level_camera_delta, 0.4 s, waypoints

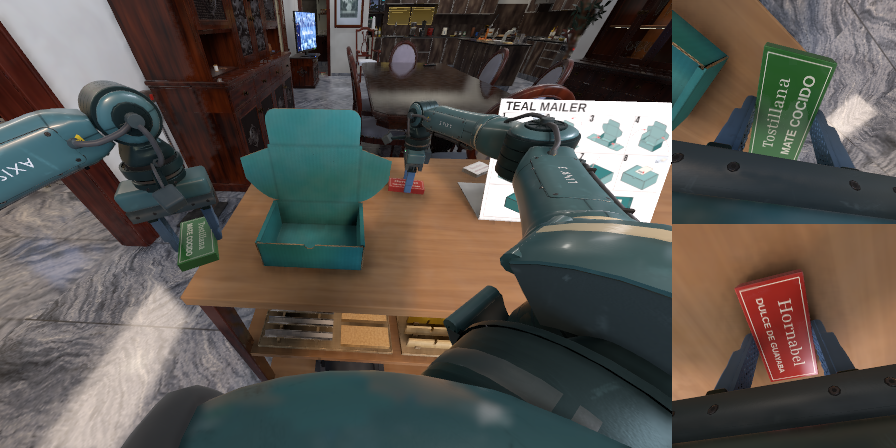R 229 386 625, 1 100 -1, 19 0 98, 55. L -249 288 283, 0 100 1, -90 0 -44, 55. Base. Head -32 42. Camera 1225, 0 67 74, 100 0 0

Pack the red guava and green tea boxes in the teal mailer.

R475356453500496500490 L500500500500500500491 B500500500 E501500
